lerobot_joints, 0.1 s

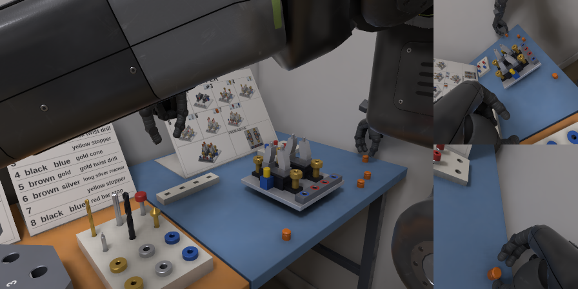R joints 6 46 -16 98 23 -60 40, 450 -401 38, 0 0 -100, 95 -31 0, 27, tips 15 26 124, 24 68 125, 6 68 125, -10 41 66, -21 39 59. L joints 32 67 -26 116 98 -76 -39, 360 263 251, 0 1 -100, -26 96 1, 14, tips 15 -26 124, 15 -67 126, 6 -43 74, -10 -40 66, -21 -39 59. Torso joints 398. Base. Camera -147 421 425, 84 -42 -36, -46 -89 -4
{"right_j1.pos": 5.6, "right_j2.pos": 45.9, "right_j3.pos": -15.7, "right_j4.pos": 97.6, "right_j5.pos": 22.8, "right_j6.pos": -59.8, "right_j7.pos": 40.4, "right_grip.pos": 28, "right_thumb_x.pos": 14.6, "right_thumb_y.pos": 26.1, "right_thumb_z.pos": 123.9, "right_index_x.pos": 23.7, "right_index_y.pos": 67.6, "right_index_z.pos": 125.3, "right_middle_x.pos": 6.3, "right_middle_y.pos": 67.6, "right_middle_z.pos": 125.1, "right_ring_x.pos": -9.5, "right_ring_y.pos": 40.5, "right_ring_z.pos": 65.9, "right_little_x.pos": -21.4, "right_little_y.pos": 39.2, "right_little_z.pos": 59.5, "left_j1.pos": 31.5, "left_j2.pos": 66.8, "left_j3.pos": -25.7, "left_j4.pos": 116.3, "left_j5.pos": 98.1, "left_j6.pos": -76.5, "left_j7.pos": -38.8, "left_grip.pos": 14, "left_thumb_x.pos": 14.8, "left_thumb_y.pos": -26.4, "left_thumb_z.pos": 124.3, "left_index_x.pos": 15.1, "left_index_y.pos": -67.2, "left_index_z.pos": 125.9, "left_middle_x.pos": 6.5, "left_middle_y.pos": -43.0, "left_middle_z.pos": 73.6, "left_ring_x.pos": -9.9, "left_ring_y.pos": -40.1, "left_ring_z.pos": 66.0, "left_little_x.pos": -21.2, "left_little_y.pos": -39.2, "left_little_z.pos": 59.2, "t1.pos": 397.5, "forward.pos": 0.0, "left.pos": 0.0, "turn_left.pos": 0.0}

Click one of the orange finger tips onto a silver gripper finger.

{"right_j1.pos": 5.5, "right_j2.pos": 45.4, "right_j3.pos": -15.9, "right_j4.pos": 96.9, "right_j5.pos": 22.2, "right_j6.pos": -59.1, "right_j7.pos": 40.4, "right_grip.pos": 28, "right_thumb_x.pos": 14.7, "right_thumb_y.pos": 25.9, "right_thumb_z.pos": 123.9, "right_index_x.pos": 23.7, "right_index_y.pos": 67.1, "right_index_z.pos": 124.6, "right_middle_x.pos": 6.2, "right_middle_y.pos": 67.7, "right_middle_z.pos": 125.0, "right_ring_x.pos": -9.6, "right_ring_y.pos": 40.6, "right_ring_z.pos": 65.2, "right_little_x.pos": -21.2, "right_little_y.pos": 39.2, "right_little_z.pos": 59.5, "left_j1.pos": 31.5, "left_j2.pos": 66.8, "left_j3.pos": -25.7, "left_j4.pos": 116.3, "left_j5.pos": 98.1, "left_j6.pos": -76.5, "left_j7.pos": -38.8, "left_grip.pos": 14, "left_thumb_x.pos": 14.9, "left_thumb_y.pos": -25.7, "left_thumb_z.pos": 124.3, "left_index_x.pos": 14.4, "left_index_y.pos": -66.2, "left_index_z.pos": 125.6, "left_middle_x.pos": 6.4, "left_middle_y.pos": -43.2, "left_middle_z.pos": 73.6, "left_ring_x.pos": -10.0, "left_ring_y.pos": -40.0, "left_ring_z.pos": 66.0, "left_little_x.pos": -20.5, "left_little_y.pos": -38.5, "left_little_z.pos": 58.5, "t1.pos": 397.5, "forward.pos": 0.0, "left.pos": -0.1, "turn_left.pos": 0.0}
